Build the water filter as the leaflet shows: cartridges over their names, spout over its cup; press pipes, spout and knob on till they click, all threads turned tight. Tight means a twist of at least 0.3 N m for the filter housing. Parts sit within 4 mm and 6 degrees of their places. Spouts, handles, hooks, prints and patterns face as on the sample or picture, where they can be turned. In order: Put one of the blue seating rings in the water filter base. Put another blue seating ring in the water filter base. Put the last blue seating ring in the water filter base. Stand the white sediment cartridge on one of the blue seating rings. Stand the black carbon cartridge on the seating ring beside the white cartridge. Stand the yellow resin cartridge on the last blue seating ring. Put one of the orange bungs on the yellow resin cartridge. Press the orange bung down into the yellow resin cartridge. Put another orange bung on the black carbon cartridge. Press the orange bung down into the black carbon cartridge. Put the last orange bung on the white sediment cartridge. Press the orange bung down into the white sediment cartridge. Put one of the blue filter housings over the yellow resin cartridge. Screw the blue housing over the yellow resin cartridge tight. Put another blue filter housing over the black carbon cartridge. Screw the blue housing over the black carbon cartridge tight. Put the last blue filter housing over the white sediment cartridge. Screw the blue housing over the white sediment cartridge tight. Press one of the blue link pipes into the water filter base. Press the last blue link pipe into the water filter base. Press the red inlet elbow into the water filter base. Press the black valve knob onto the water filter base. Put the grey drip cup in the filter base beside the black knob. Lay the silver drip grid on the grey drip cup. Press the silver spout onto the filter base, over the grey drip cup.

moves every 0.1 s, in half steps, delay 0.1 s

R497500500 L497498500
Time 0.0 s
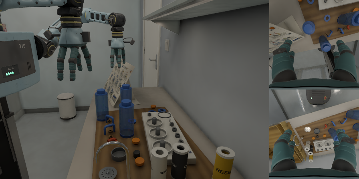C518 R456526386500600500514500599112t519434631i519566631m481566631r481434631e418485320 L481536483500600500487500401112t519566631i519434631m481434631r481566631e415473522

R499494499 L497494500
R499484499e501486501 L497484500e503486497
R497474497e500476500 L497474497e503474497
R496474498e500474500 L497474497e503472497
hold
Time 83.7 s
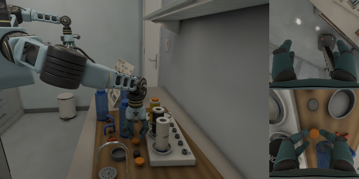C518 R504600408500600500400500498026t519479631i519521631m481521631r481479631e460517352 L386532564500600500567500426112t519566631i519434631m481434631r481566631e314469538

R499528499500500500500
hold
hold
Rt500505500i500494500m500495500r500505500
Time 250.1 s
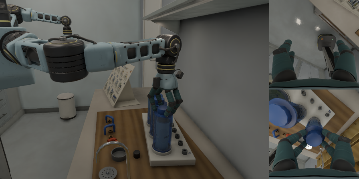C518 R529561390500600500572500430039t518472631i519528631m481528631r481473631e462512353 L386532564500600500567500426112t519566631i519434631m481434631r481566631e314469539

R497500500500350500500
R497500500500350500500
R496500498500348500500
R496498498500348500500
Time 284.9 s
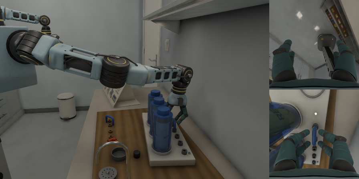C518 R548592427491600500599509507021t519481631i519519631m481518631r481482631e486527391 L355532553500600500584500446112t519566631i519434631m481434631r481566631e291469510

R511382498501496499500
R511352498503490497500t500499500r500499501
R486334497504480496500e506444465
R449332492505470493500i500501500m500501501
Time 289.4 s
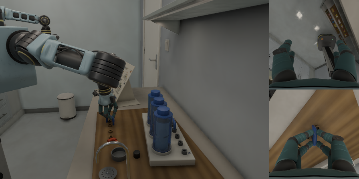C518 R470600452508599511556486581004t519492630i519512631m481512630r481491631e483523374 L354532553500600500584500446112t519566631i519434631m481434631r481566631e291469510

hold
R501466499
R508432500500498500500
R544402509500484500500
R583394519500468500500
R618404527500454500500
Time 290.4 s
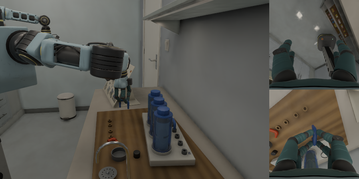C518 R491578457504599513531487594004t519492630i519512631m481512630r481491631e483516373 L355532553500600500584500446112t519566631i519434631m481434631r481566631e291469510

R648432518499430499500
R651438510499430499500
R654444499499430499500t500526483i500458466
R658458476497428497500
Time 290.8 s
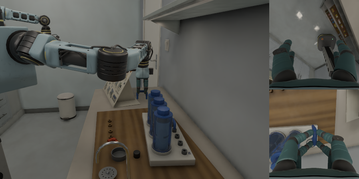C518 R515567460498599513494487599004t519492630i519512631m481512630r481491631e486520383 L355532553500600500584500446112t519566631i519434631m481434631r481566631e291469510

R655474449499424496500
R636502415499418496500
R613530384499414496500
R586550363497418494500
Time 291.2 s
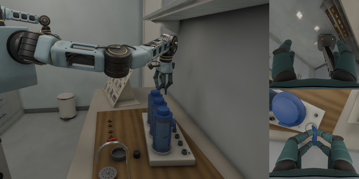C518 R540562454493599511455487588004t519492630i519512631m481512630r481491631e488519397 L355533553500600500584500446112t519566631i519434631m481434631r481566631e291469510

R564562351497422494500
R546566346497430494500
R530570344497430494500
R508562340497416494500
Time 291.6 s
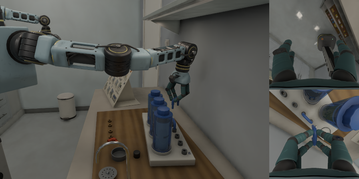C518 R552570433490599508422487561004t519492630i519512631m481512630r481491631e488519396 L355532553500600500584500446112t519566631i519434631m481434631r481566631e291469510

R485554339497400494500
R470556370497404494500
R462558409497422497500
R469546455499452499500
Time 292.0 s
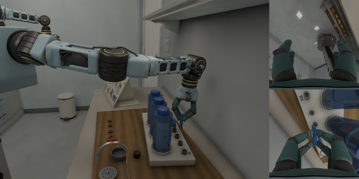C518 R552581408491600502402490518004t519492630i519512631m481512630r481491631e485519380 L355532553500600500584500446112t519566631i519434631m481434631r481566631e291469510

R481526482
hold
hold
hold
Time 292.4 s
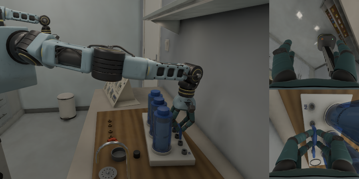C518 R549586403491600500400491497004t519492630i519512631m481512630r481491631e484518374 L355533553500600500584500446112t519566631i519434631m481434631r481566631e291469510

hold
hold
R500502500491498503500e509504524
R501506501480496505500
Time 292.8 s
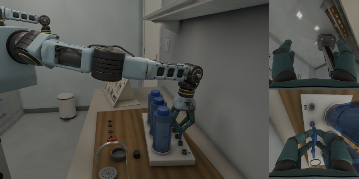C518 R549587402491600500400491497004t519492630i519512631m481512630r481491631e484518374 L355532553500600500584500446112t519566631i519434631m481434631r481566631e291469510

R503512503476494506500t499525484
R500516503477496505500
R499520501484498504500
R497522500
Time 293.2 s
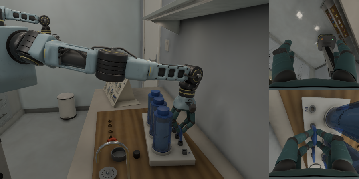C518 R549588402488599489401487496004t518492630i519512631m481512630r481491631e485520381 L355532553500600500584500446112t519566631i519434631m481434631r481566631e291469510

R497518497
hold
hold
hold
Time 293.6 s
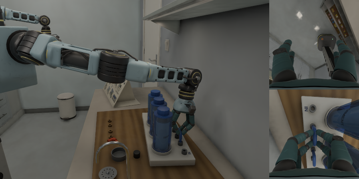C518 R549591403487598486401486496004t518492630i519512630m481512630r481491630e486522384 L355533553500600500584500446112t519566631i519434631m481434631r481566631e291469510

hold
R497506497
R497514497
R497520497
R499524496
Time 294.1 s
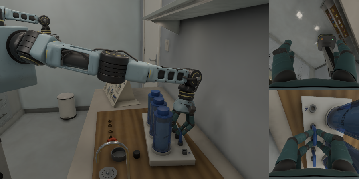C518 R549592403487598486401486496004t518492630i519512630m481512630r481491630e486522384 L354532553500600500584500446112t519566631i519434631m481434631r481566631e291469510

R500528497
R499534499t500528481i500459468m500460469
hold
hold
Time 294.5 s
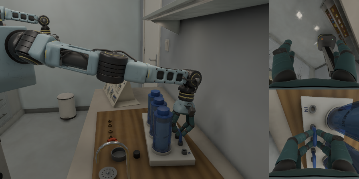C518 R549593402488598487401487496004t518492630i519512630m481512630r481492630e486523386 L354533553500600500584500446112t519566631i519434631m481434631r481566631e292469510

hold
hold
R497518500r500538470
R497508500
R497500500
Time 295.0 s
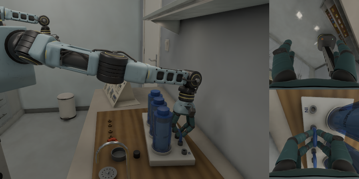C518 R549593402488598486401487497004t518492630i519512631m481512630r481492629e486524386 L354533553500600500584500446112t519566631i519434631m481434631r481566631e292469510

R496492498
R496492498
R496492498
hold
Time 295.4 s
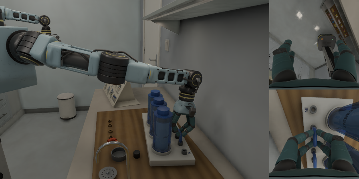C518 R549593402487598486401486496003t518492630i519512631m481512630r481492629e486523384 L355532553500600500584500446112t519566631i519434631m481434631r481566631e292469510

hold
R496496498t500515492i500476487m500476487r500522487
R496498498t500499500i500501500m500500499r500500499
Rt500498500i500502500m500502500r500498500
Rt500496500i500504500m500504500r500496500
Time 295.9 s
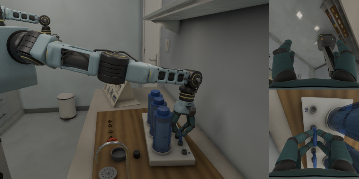C518 R549593402487598486401486496005t518492630i519513631m481513630r481491629e486523384 L355532553500600500584500446112t519566631i519434631m481434631r481566631e291469510

Rt500493500i500505500m500505500r500494501
R497500500t500492500m500506500r500493501
Rt500494501i500502500m500502500
Rr500496501
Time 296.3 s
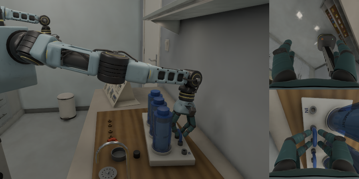C518 R549593402487598486401486496017t518485630i519518631m481518630r481485630e486523384 L355532553500600500584500446112t519566631i519434631m481434631r481566631e291469510

hold
Rm500499501
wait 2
R499464499500506497500t500499500i500501500m500501500
R501426499499516496500t500498500i500502500m500502500r500498500
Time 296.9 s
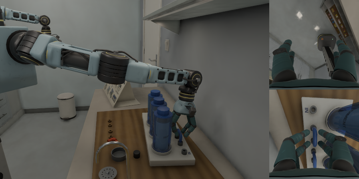C518 R549593402487598486401486496021t518482631i519519631m481519631r481482631e486523384 L355532553500600500584500446112t519566631i519434631m481434631r481566631e291469510

R509378497497550491500
R509348497496582484500t500497500i500503500m500503500r500496500
R486330502495606483500
R452328509495614480500t500497500i500503500m500503500r500496500
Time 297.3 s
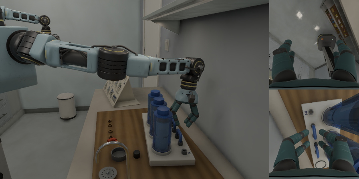C518 R551578402488598487402491516025t518480631i519520631m481520631r481480631e486518381 L355532553500600500584500446112t519566631i519434631m481434631r481566631e291469510

R399352517495612483500r500498500
R353388524496606484500t500497500i500503500m500503500r500497500
R322444529498600489500
R308494531499600490500t500497500i500503500m500503500r500497500e425426398
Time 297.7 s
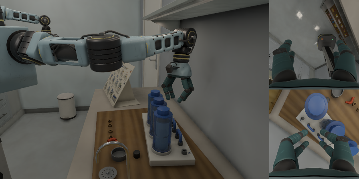C518 R540554405493599490428502570031t518476631i519523631m481523631r481477631e481508366 L355532553500600500584500446112t519566631i519434631m481434631r481566631e291469510

R312544530502602493500e428440419
R325578529503606494500t500497500i500503500m500503500r500497500e437456438
R339602526504606496500
R350612524504608496500t500497500i500504500m500504500r500497500
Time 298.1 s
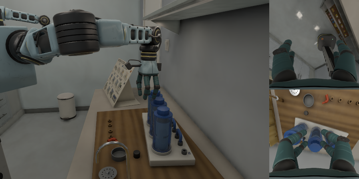C518 R512556410497600492475507597036t518473631i519526631m481526631r481474631e469497352 L354532553500600500584500446112t519566631i519434631m481434631r481566631e292469510

R361620520506608495500i500503500
R368626519506612495500t500497500i500504500m500504500r500497500
R369632518507620493500
R375632518507622493500r500498500
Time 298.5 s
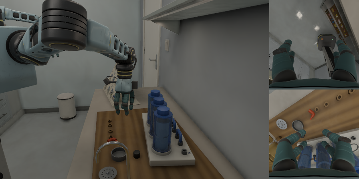C518 R490575413498600496534505594043t518471631i519529631m481529631r481471631e465493349 L355532553500600500584500446112t519566631i519434631m481434631r481566631e292469510

R409626513507590496500
R449610507r500499500
R480576502504518502500
hold
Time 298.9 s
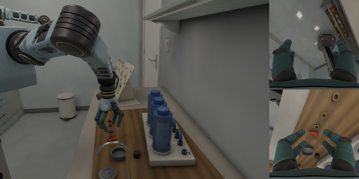C518 R475595416500600499577501564046t518469631i519531631m481531631r481469631e471497353 L354532553500600500584500446112t519566631i519434631m481434631r481566631e292469510

R497514497
hold
hold
hold
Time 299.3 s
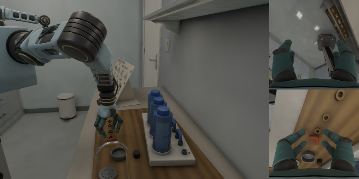C518 R474600416500600500578500562046t518469631i519531631m481531631r481469631e472499355 L355532553500600500584500446112t519566631i519434631m481434631r481566631e291469510

R500520500499498499500
R501540499
R500550497
R500546497501498499500
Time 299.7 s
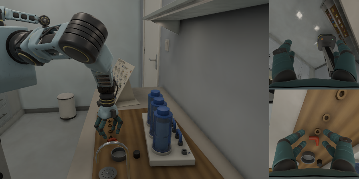C518 R474603416500600499578500563046t518469631i519531631m481531631r481469631e473501356 L354532553500600500584500446112t519566631i519434631m481434631r481566631e292469510

R499530499
hold
hold
Rt500511500i500488500m500488500r500511500
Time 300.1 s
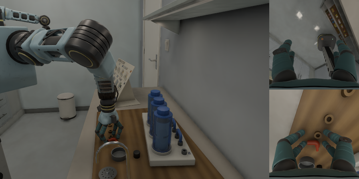C518 R475608416501600500577499563046t518469631i519531631m481531631r481469631e475503358 L354532553500600500584500446112t519566631i519434631m481434631r481566631e291469510

Rt500511498i500481496m500481496r500518497
Rt500524492i500464485m500463485r500535486
Rt500533484i500455472m500452471r500544473
Rt500525488i500460475m500455473r500541474
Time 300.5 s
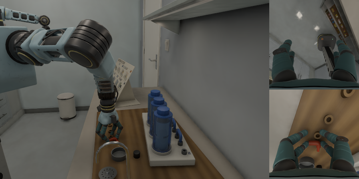C518 R475608416501600500577499564023t518481629i519520630m481524631r481479630e475504358 L354533553500600500584500446112t519566631i519434631m481434631r481566631e292469510

Rt500512495i500470481m500457474r500541475
Rt500502501i500481490m500462480r500536481
Rt500500501i500487493m500466483r500532484
Rt500499502i500491496m500470487r500527488
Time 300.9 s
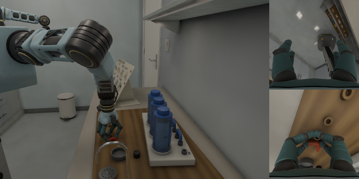C518 R474608417501600501577499564000t518495623i519505624m481523630r481479630e475504358 L354533553500600500584500446112t519566631i519434631m481434631r481566631e291469510

R501500499500500500500t500497501i500494497m500474489r500524490
Rt500498501
hold
hold
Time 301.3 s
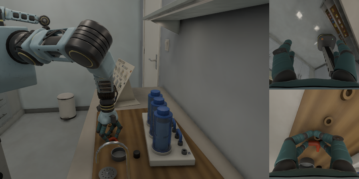C518 R474608417501600501577499564000t518491625i519505624m481523630r481479630e475504358 L354533553500600500584500446112t519566631i519434631m481434631r481566631e291469510

Rt500501500
Rt500500501i500496498m500475490r500523491
R502502493t500494503i500505503m500485496r500513496
R503504489499502501500t500488504i500515505m500495499r500503499
Rt500491503i500512505m500492498r500506499
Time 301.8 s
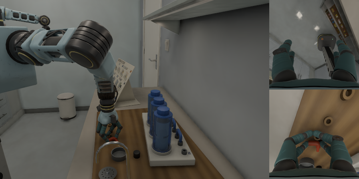C518 R474608417501600501577499564000t518490627i519504624m481523630r481478630e475504358 L354533553500600500584500446112t519566631i519434631m481434631r481566631e292469510

Rt501500500i500504502m500483495r500515496
Rt500511495i500494497m500473489r500525490
Rt500517492i500485491m500465483r500533483
Rt500512495i500487493m500467485r500532485
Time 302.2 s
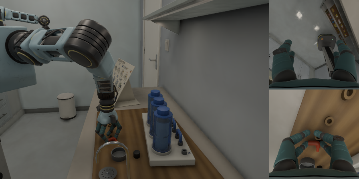C518 R474608417500600500577500564005t519485628i519506625m481523630r481478630e475504358 L354533553500600500584500446112t519566631i519434631m481434631r481566631e291469510

R505504490t500503499i500491496m500471487r500530487
Rt500497502i500501501m500480492r500520492
Rt500490504i500511505m500490497r500511497
R506496492500496497500t500486505i500519507m500498500r500502500
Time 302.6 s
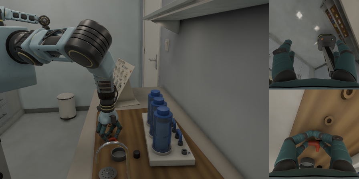C518 R474608417500600500577500563000t518491626i519503624m481522630r481478630e475504358 L354533553500600500584500446112t519566631i519434631m481434631r481566631e291469510

R513472493502480493500t500489503i500518506
R523452495503462486500t500501500i500508504m500487497r500512497
R534450498502444479500t500512496i500494498m500475491r500524491
R532462503501430475500t500522490i500474485m500463480r500537480
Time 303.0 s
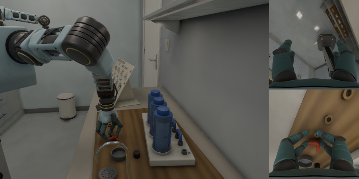C518 R476605416503600501572497570019t518479630i519514628m481523631r481477631e474501357 L354533553500600500584500446112t519566631i519434631m481434631r481566631e292469510

R531474504500420470500t500520490i500472482m500460477r500540477
R534478507498414466500t500486505i500518507m500501501r500499501
R539476507493406460500t500488506i500518508m500497501r500503501
R546474509488398454500r500504501
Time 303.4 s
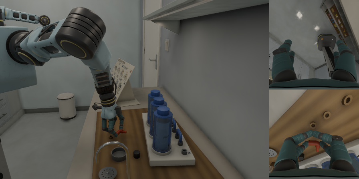C518 R481600417516598505537489592000t518491626i519503623m481522631r481478631e472497355 L355532553500600500584500446112t519566631i519434631m481434631r481566631e292469510

R555474509479388448500m500494500r500506500
R559474511472384444500t500500501i500503501m500493499r500507499
R560476512467386441500t500501500m500492498e501496504
R556478513460390439500r500508498
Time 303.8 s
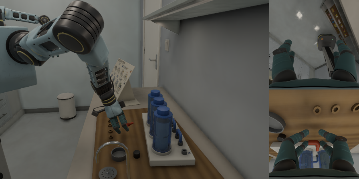C518 R490596418536592513477496597023t518480631i519519631m481523633r481477632e471494355 L355532553500600500584500446112t519566631i519434631m481434631r481566631e292469510

R549484512453394435500m500491498r500509498
R539490513445396431500m500491497
R528496512438398427500m500490497r500510497
R514498512431402425500m500489497r500511497
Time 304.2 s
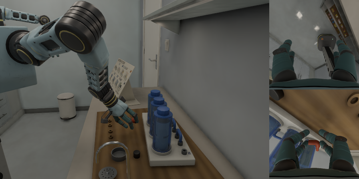C518 R499593421557580520431533564022t518481631i519519631m481523632r481477632e472494356 L354532553500600500584500446112t519566631i519434631m481434631r481566631e292469510

R494498508424408421500m500489496
R474498508420414419500m500488496r500512496
R455498504417422419500
R441498501414432419500m500487496r500513496
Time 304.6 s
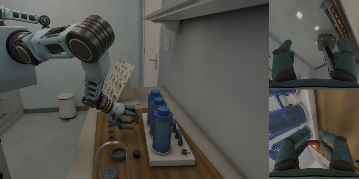C518 R501593423574561526436577503022t518481631i519519631m481523632r481477632e477502360 L355532553500600500584500446112t519566631i519434631m481434631r481566631e291469510

R432496497411440419500m500486496r500513496
R427496494410448420500r500514495
R425502493410456420500m500485495
R428504493411464422500r500515495
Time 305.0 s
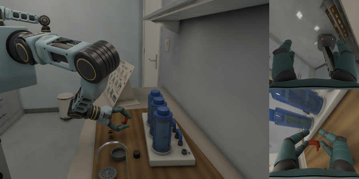C518 R491592423586540531482582446022t518481631i519519631m481523632r481478632e478517363 L355532553500600500584500446112t519566631i519434631m481434631r481566631e291469510

R437502493418474429500m500484495
R445496494425482436500m500483495r500516495e482582525
R454492494433488442500m500483494e480566516
R458496496436490445500m500482494r500517494e470562500
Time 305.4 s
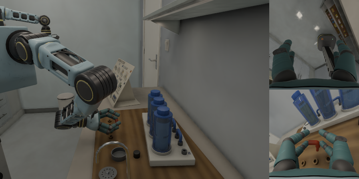C518 R481591422592519533521548415022t518481631i519519631m481523632r481478632e475533366 L354532553500600500584500446112t519566631i519434631m481434631r481566631e292469510

R462516494440492450500e454566488
R468530495449496457500m500481493r500518494e450564484
R478528493466498472500r500519494
Rm500480493
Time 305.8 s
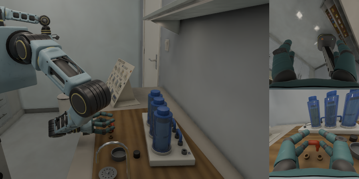C518 R475592422594503534534510406022t518481631i519519631m481523632r481478632e470543365 L354532553500600500584500446112t519566631i519434631m481434631r481566631e292469510

R496506498493500495500r500520493
R499502499m500479492
Rr500521493
Rm500478492
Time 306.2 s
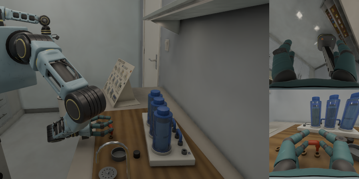C518 R474594421594500534534500406022t518481631i519519631m481522632r481478632e467546365 L354533553500600500584500446112t519566631i519434631m481434631r481566631e292469510

R499502501496502501500r500522492
R497504503491506503500m500477492
R497506506487510504500m500477491r500523492
R497506506484512504500m500476491e490512501
R498510504487508504500r500524491
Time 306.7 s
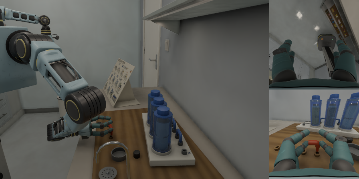C518 R474595422595502532532497405022t518481631i519519631m481522632r481478632e467547365 L354532553500600500584500446112t519566631i519434631m481434631r481566631e292469510

R499514501m500475491
R500516500496502501500r500525491e486512494
R499518499m500474490e483512491
R499514499r500526490
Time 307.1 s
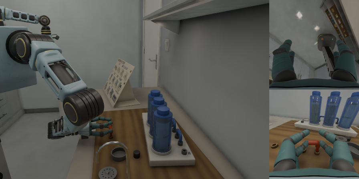C518 R473597422596506528528492404022t518481631i519519631m481522632r481478632e465548365 L354533553500600500584500446112t519566631i519434631m481434631r481566631e292469510

hold
Rm500473489
Rr500527489
Rm500472489
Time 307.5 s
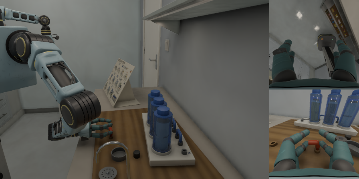C518 R473599422596506527528491404022t518481631i519519631m481522632r481478632e463550364 L354532553500600500584500446112t519566631i519434631m481434631r481566631e292469510

Rm500472488r500528488
Rt500491500i500509500m500480491r500520491
Rt500487500i500513500m500486493r500514493
Rm500488493r500512493e495500494
Rm500489494r500511494
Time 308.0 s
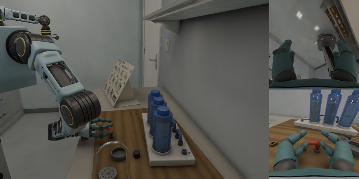C518 R473599423596506528528491404039t518472631i519528631m481523631r481478631e463550364 L354533553500600500584500446112t519566631i519434631m481434631r481566631e292469510

Rm500491495r500509496
Rm500492496r500507497
Rm500494498r500505498
Rm500496499r500504499
